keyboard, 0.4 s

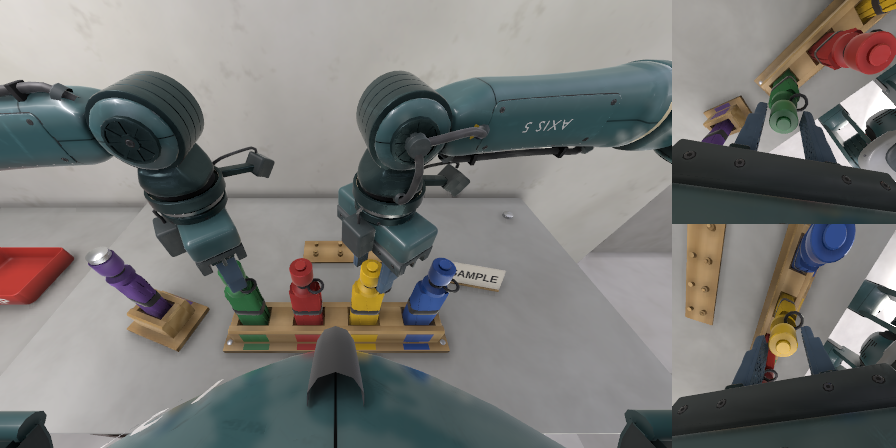R 51 288 196, 0 100 1, 56 0 -83, 42. L -149 289 197, 0 100 0, 57 0 -82, 41. Base. Head 0 45. Camera 497, 0 71 71, 100 0 0

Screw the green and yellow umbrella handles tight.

R> d1 q21 x16 L> r1 w1 q21 x15
